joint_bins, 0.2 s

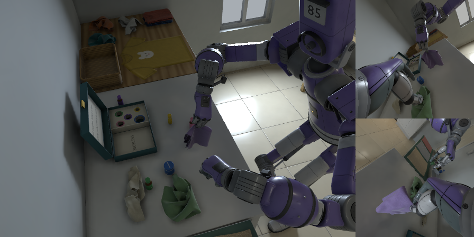R joints 101 38 -59 111 74 -79 -24, 519 -62 183, 32 -18 -93, 14 98 -14, 0, tips 16 39 123, 17 54 124, 7 45 64, -10 43 56. L joints 86 52 -35 92 103 -75 -41, 550 189 203, 9 -25 -96, -33 91 -26, 29, tips 15 -16 125, 15 -77 125, 6 -44 75, -10 -40 66. Torso joints 370. Base. Camera 745 625 971, -14 -68 -72, -97 26 -5

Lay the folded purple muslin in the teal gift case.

128 128 128 128 128 128 128 0 128 128 128 128 128 128 128 128 128 128 128 128 128 128 128 128 128 128 128 78 128 128 128 128 128 128 128 128 128 128 128 128 128 128 128 128
